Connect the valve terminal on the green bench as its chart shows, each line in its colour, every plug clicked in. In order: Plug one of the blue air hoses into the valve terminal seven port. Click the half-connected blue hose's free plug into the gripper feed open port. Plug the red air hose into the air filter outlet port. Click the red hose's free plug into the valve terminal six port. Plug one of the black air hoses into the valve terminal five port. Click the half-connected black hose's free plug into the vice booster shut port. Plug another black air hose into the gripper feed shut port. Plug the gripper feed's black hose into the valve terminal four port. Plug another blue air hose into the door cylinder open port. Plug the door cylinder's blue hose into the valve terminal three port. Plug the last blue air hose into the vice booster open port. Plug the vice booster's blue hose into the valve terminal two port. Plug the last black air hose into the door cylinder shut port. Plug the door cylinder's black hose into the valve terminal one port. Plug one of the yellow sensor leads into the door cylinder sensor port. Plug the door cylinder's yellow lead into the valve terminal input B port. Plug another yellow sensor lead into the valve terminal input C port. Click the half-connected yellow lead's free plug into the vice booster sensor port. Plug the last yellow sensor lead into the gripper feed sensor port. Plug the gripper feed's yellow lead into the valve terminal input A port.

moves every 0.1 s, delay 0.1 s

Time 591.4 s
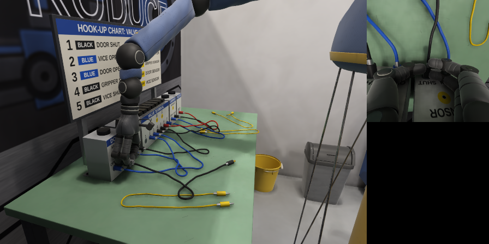C519 R451599422493599486478485404004t500485659i515510660m485513661e512458510

R499498500
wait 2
Rt500515489i500489492m500487491
Rt500501497i500503497m500501497
Rt500491499i500513499m500510499
Rt500489500i500515500m500512500
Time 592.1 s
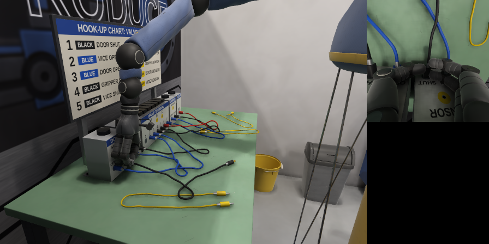C519 R451599422494599486478485404007t500484658i515512659m485514660e512458510

Rt500489501m500511501
Rt500491501i500505501m500505500
Rt500492502m500501500
Rt500493502
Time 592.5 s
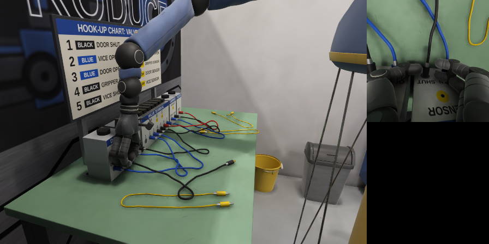C519 R451599422494599485477484404027t500476657i515525660m485525660e512458510

hold
hold
hold
hold
hold
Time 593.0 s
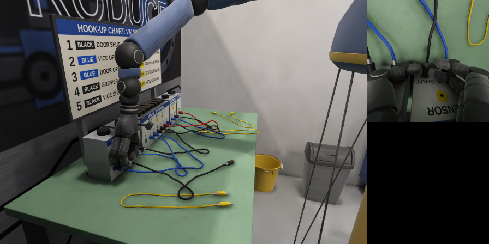C519 R451599422494599486477485404028t500474658i515524660m485525660e512458510

R501499503t500495503
R503490504
R506479505499499498500
R512473504499494498500
R519473502500486499500t500501499
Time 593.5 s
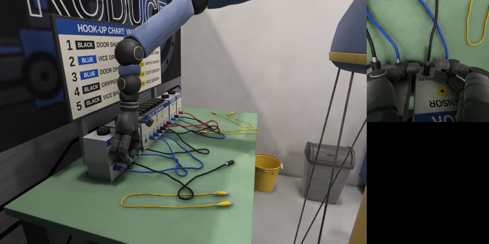C519 R451595423495599485478485404031t500471660i515524660m485525660e513455512

R529481501501473500500t500504498e500478506
R538490502502462500500e498477501
R541497503502456499500t500503499e496480495
R540499504503452499500e496481492
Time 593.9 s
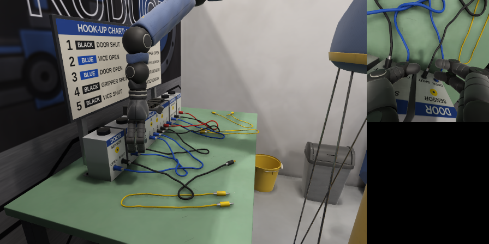C519 R463587425500599485513486402029t500473659i515524660m485525660e513446516

R537500504503451500500e495481488
R535500503502451501500e493480486
R534499502502451501500
R534500503502451501500
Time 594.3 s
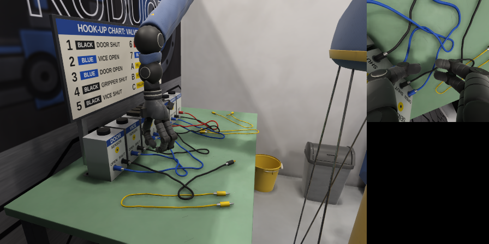C519 R478587426507599491574489433028t500474659i515524660m485525660e511436512

R531497503502451501500e498497495
R531499503502451501500
R532500504501451501500
R530498503500452502500
